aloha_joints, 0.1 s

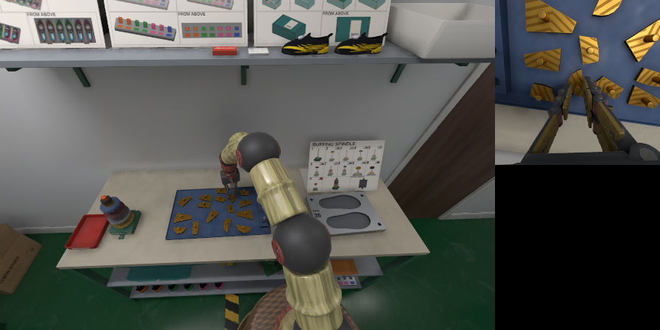R joints -5 41 23 74 0 42 6, 705 56 52, -1 0 -100, 3 100 0, 21. Torso joints 257. Base. Camera 57 168 950, 67 -21 -72, -30 -95 0
[-0.080, 0.723, 0.400, 1.291, 0.005, 0.731, 0.108, 0.16, 0.257, 0.000, 0.000, 0.000]

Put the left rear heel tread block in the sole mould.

[-0.082, 0.732, 0.409, 1.291, -0.002, 0.705, 0.114, 0.05, 0.257, 0.000, 0.000, 0.000]
